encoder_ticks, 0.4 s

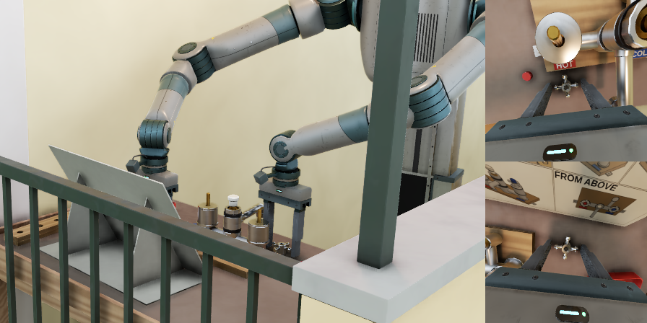R joints 51 53 -75 73 -108 67 -148, 597 -480 17, 0 0 -100, -18 -98 0, 75. L joints 68 -9 -112 72 -107 66 -102, 494 -162 17, 0 0 -100, -18 -98 0, 75. Torso joints 897. Base. Camera 2038 576 701, -84 -47 -26, -50 87 4
2626,2647,1191,2884,817,2809,361,75,2816,1949,771,2868,829,2804,891,75,897,0,0,2048

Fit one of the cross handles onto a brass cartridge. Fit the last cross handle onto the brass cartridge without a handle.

2628,2652,1192,2891,819,2814,363,44,2820,1949,773,2872,831,2808,892,44,897,0,0,2048
